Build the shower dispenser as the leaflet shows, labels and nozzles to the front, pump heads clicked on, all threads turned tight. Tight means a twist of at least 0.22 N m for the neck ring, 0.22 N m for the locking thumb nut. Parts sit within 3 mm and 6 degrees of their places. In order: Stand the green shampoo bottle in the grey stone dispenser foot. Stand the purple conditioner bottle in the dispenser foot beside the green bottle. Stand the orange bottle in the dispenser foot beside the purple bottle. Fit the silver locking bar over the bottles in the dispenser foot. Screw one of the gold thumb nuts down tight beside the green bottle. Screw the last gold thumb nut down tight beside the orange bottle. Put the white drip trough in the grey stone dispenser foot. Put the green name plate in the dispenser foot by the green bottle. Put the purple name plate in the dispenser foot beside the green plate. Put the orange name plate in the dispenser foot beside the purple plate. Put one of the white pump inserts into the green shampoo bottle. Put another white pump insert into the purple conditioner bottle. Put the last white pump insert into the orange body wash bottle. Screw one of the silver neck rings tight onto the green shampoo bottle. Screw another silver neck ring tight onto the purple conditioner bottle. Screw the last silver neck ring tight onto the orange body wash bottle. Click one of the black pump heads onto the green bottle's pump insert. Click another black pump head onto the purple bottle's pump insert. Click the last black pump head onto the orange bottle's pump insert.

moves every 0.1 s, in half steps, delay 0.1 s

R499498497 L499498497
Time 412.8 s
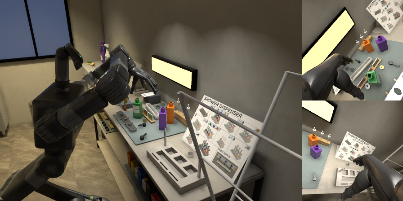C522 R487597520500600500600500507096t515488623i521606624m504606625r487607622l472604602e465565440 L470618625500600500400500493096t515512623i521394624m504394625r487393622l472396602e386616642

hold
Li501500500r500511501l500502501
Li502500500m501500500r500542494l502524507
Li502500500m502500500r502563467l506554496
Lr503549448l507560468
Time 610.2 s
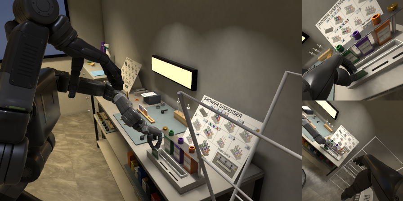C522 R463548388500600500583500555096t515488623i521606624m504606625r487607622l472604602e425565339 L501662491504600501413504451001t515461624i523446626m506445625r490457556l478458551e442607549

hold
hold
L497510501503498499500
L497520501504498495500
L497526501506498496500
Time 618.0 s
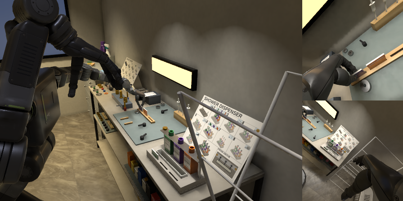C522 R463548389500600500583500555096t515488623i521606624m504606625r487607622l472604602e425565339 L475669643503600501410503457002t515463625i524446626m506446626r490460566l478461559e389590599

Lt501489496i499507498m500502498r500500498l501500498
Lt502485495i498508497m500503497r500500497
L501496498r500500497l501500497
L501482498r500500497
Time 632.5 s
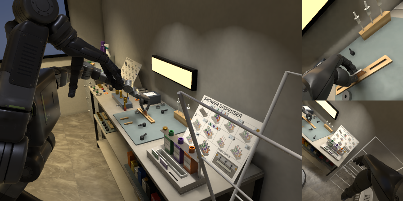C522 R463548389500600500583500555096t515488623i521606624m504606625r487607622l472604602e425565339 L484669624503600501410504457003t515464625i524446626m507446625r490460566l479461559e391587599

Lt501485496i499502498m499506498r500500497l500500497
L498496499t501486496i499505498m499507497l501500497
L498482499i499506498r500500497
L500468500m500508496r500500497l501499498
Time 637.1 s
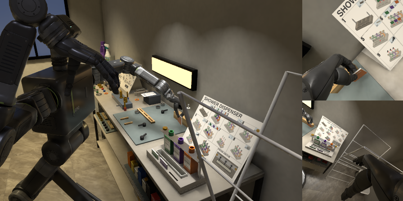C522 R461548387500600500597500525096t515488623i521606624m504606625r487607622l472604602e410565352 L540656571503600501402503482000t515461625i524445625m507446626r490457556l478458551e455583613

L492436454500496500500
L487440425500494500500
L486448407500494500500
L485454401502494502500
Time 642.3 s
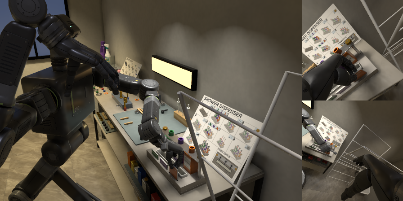C522 R461548386500600500597500525096t515488623i521606624m504606625r487607622l472604602e410565352 L521660452500600499408499462001t514462625i523445625m506447625r490457556l478458551e494596521

hold
hold
L500496504
hold
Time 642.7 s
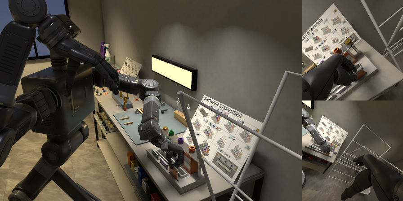C522 R461548386500600500597500525096t515488623i521606624m504606625r487607622l472604602e410565352 L521660452500600499408499462001t514462625i523445625m505447624r490457556l478458551e494596521

hold
hold
L498498504498500502500
L498500504496500502500
L500502504496500504500
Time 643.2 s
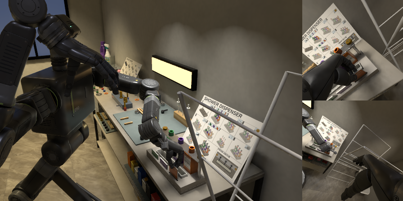C522 R461548386500600500597500525096t515488623i521606624m504606625r487607622l472604602e410565352 L521660453499600498408498462001t514462625i523445625m505447624r490457556l478458551e495596522

L500504502
L500508502498500502500
L498510502
hold
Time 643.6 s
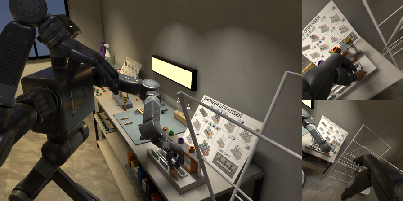C522 R461548386500600500597500525096t515488623i521606624m504606625r487607622l472604602e410565352 L521662453497600496408496462001t514462625i523445625m505447624r490457556l478458551e494597523

hold
hold
L500508502
L500520502
L498526502
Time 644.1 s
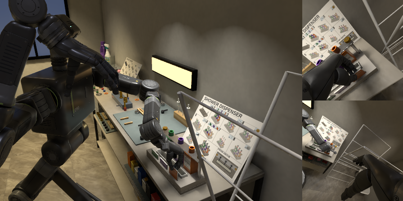C522 R461548386500600500597500525096t515488623i521606624m504606625r487607622l472604602e410565352 L522664453497600496408496462001t514462625i523445625m505447624r490457556l478458551e494599523

L498524502502500500500e496506490
L498514502
hold
hold
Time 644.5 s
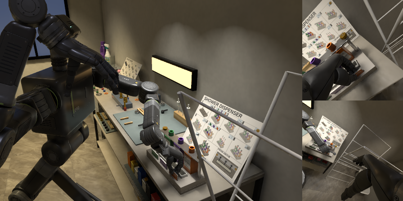C522 R461548386500600500597500525096t515488623i521606624m504606625r487607622l472604602e410565352 L522668453497600497408496462001t514462625i523445625m505447624r490457556l478458551e494600522

Lt500491497i500503499m500506497
Lt500497499i500501500m500502499
Lt500501500i500499500m500499500
Lt500501500i500499500m500499500
Lt500502500i500498500m500498500
Lt500502500i500497500m500498500
Lt500506500i500494500m500494500r500501501l500501501
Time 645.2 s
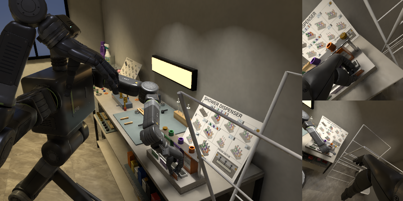C522 R461548386500600500597500525096t515488623i521606624m504606625r487607622l472604602e410565352 L521668453497600497408496462005t514464625i524443625m505445625r490457556l478458551e494600522

Li500494500m500493500r500501502l500500503
Lt501504499i500496500r500502506l500501503
Lm501497500r500501504l501502506
hold
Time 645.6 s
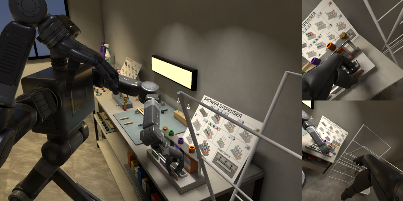C522 R461548386500600500597500525096t515488623i521606624m504606625r487607622l472604602e410565352 L521668453497600497408496462017t515470624i524437625m505438625r490459560l478459554e494600522

Lr500502503l500500503
L498494502r500502503l500500502
L498476502r500501503
L500454502
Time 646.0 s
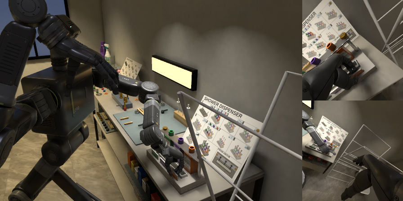C522 R461548386500600500597500525096t515488623i521606624m504606625r487607622l472604602e410565352 L521668453497600497408496462018t515470624i524437625m506437625r490461564l478461559e494599522

L500428502r500499501
L498412502r500499501
L498406502r500499501e510448504
L498410502500500500500e508448502
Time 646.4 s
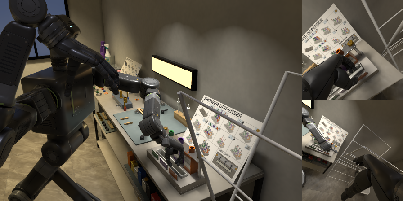C522 R461548386500600500597500525096t515488623i521606624m504606625r487607622l472604602e410565352 L521652453497600497408496462018t515470624i524437625m506437625r490460565l478461559e496590523

L498426502r500500501e504460498
L498448502e502474500
L500472502
hold
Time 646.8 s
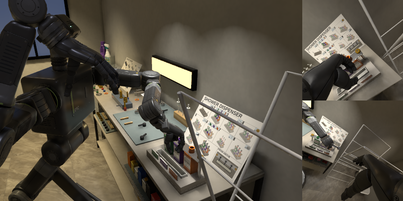C522 R461548386500600500597500525096t515488623i521606624m504606625r487607622l472604602e410565352 L521639453498600497408497462018t515470624i524437625m506437625r490460566l478461559e497584524

hold
hold
Lt500501501i500498501
Lt500510502i499487502m499506496
Lt500524502i498473502m499518477
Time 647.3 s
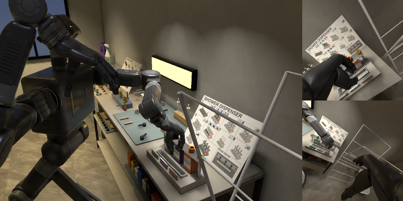C522 R461548386500600500597500525096t515488623i521606624m504606625r487607622l472604602e410565352 L522638453497600497408496462020t515471625i524435626m506437625r490460566l478461559e497584524

Lt500535500i494466499m499517462
Lt500531497i495472496m501509461
Li494486496m501503477
hold
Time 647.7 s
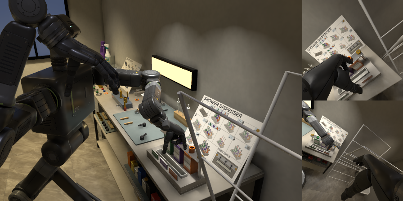C522 R461548386500600500597500525096t515488623i521606624m504606625r487607622l472604602e410565352 L522638453497600497408496462066t515508624i518397625m506456581r490460566l478461559e497584524

Li498498499m500500495
hold
L501498516500498498500t500499500i500499500m500499498
L506496538500492498500
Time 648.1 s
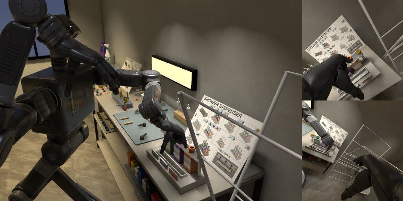C522 R461548386500600500597500525096t515488623i521606624m504606625r487607622l472604602e410565352 L522638453497600497408497462070t515512623i515396624m506456574r490460566l478461559e497584525

L513496561500488498500t500497501i500503501
L517496573500486498500t500493502i500506502m500500499r500500499
L518496579502484496500t500495501i500505501m500501500r499500500e505496554
L518496577502484496500t500496501i500503501m500501500e506478552
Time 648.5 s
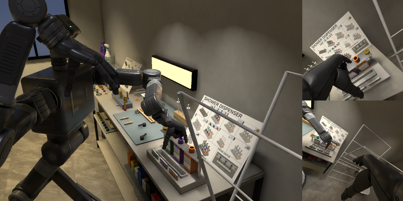C522 R461548386500600500597500525096t515488623i521606624m504606625r487607622l472604602e410565352 L525638466500600497411498454063t515506625i515400626m506456574r490460566l478461559e498584536

L516496577502484496500t500494501i500505501m500500498r500499498l501500498e504468552
L516496577502484498500t500498500i500499499m500499500r501500500l501500500e499478554
L518496577500484498500t500499499r500500501e495490554
L518496577500484498500t500500499i500500499
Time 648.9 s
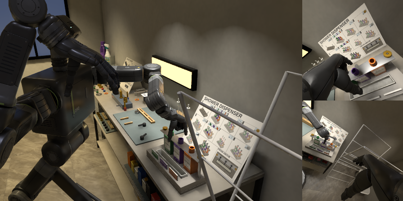C522 R461548386500600500597500525096t515488623i521606624m504606625r487607622l472604602e410565352 L529637482502600499418501443056t515502625i515405626m506456573r490460565l479461559e498580548

L516498577502484496500t500498499i500503499
L516498579502484496500t500496500i500504500
L518496579500484496500t500495500i500504500
L518496577500484496500t500499500i500501500e487494553
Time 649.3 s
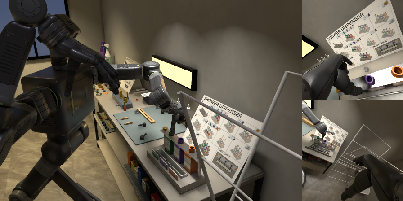C522 R461548386500600500597500525096t515488623i521606624m504606625r487607622l472604602e410565352 L533637498505600500425504434052t515499624i515407625m506456574r490460566l479461559e496580560

L516496577500484498500t500495500i500505500m500500499r500500499e486492551
L516496577500484498500t500498500i500502500m500501500r501500500e484496551
L518494577500484496500t500495500i500505500e482498551
L518498577502484496500t500496500i500505500m500500501e482498545
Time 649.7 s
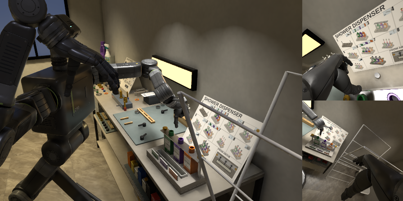C522 R461548386500600500597500525096t515488623i521606624m504606625r487607622l472604602e410566352 L537637514507600500433505426046t515495624i516411626m506457574r490460566l479461559e493579571

L518496577500484496500t500496500r499500500e480498545
L518496579500484496500t500496500i500505500e478498545
L516498577500484496500t500496500i500505500e478500541
L516498579500484496500t500496500i500505500e476498543
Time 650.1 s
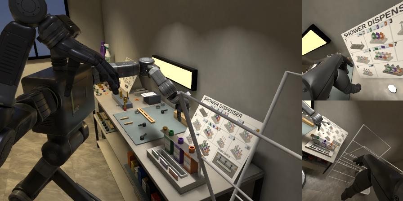C522 R461548386500600500597500525096t515488623i521606624m504606625r487607622l472604602e410565352 L541636530510599502443507418038t515490624i516418626m506456575r490460566l479461559e488579581

L516498577500484496500t500496500i500505500
L518496577500484496500t500497500i499505500
L519494575500484496500t500496500i499505500
L516496577500484496500t500496500i500504500
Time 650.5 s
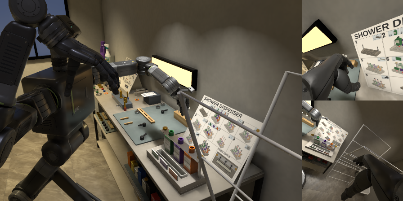C522 R461548386500600500597500525096t515488623i521606624m504606625r487607622l472604602e410566352 L545636547512599503453508412030t515486624i515424626m506456575r490460566l479461559e483579589

L518498577498484494500t500496500i500506500
L519498575498484494500t500496500e477496529
L518496577500484496500t500496500i500506500e479492525
L516494577500484496500t500495500e481496521
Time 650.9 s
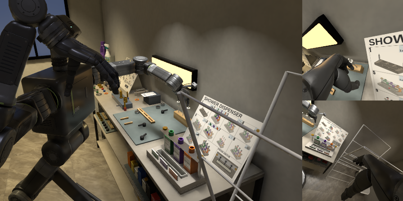C522 R461548386500600500597500525096t515488623i521606624m504606625r487607622l472604602e410566352 L550636563515599503464509407023t515481624i515430626m506456575r490460566l479461559e478578595

L517496575498484496500t500495500i500505500e481500519
L517496575498484496500t500495500
L515502569500486496500t500495500i500504500
L513510555500488496500t500495500
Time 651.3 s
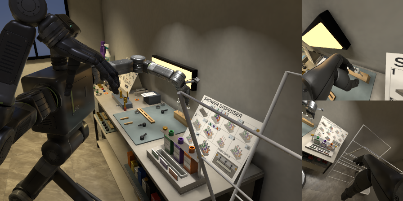C522 R461548386500600500597500525096t515488623i521606624m504606625r487607622l472604602e409565352 L554635579517598505475509403014t515475625i515435626m506456575r490460566l479461559e475579598

L508510534t500498500
L503504516500496498500t500495499i500505499m500500499r500500499
Lt500498500i500500499r501500500
Li500499500
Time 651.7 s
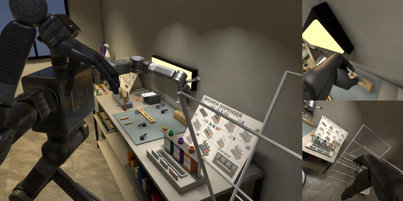C522 R461548387500600500597500525096t515488623i521606624m504606625r487607622l472604602e409565352 L555637586519598505480509402007t515470624i516439625m506456574r490460566l479461559e474580599

hold
Lr499500500
hold
L498500498m500500501
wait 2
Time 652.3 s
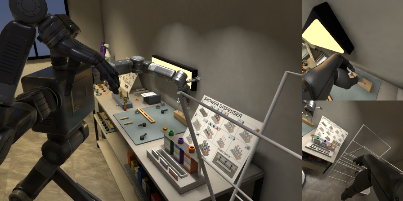C522 R461548386500600500597500525096t515488623i521606624m504606625r487607622l472604602e409565352 L555637585519598505480509402008t515470625i516438626m506456575r490460566l479461559e474580599

hold
L500514500
L500530500
L498538500
L498534500
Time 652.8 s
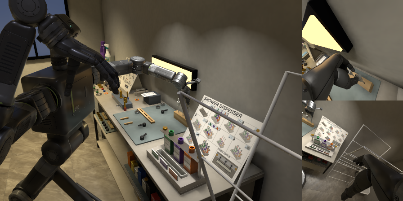C522 R461548386500600500597500525096t515488623i521606624m504606625r487607622l472604602e409565352 L555642585519598505480509402008t515470625i516438626m506456575r490460566l479461559e475582598

L498518500
hold
hold
L500498500t500496500i500503500
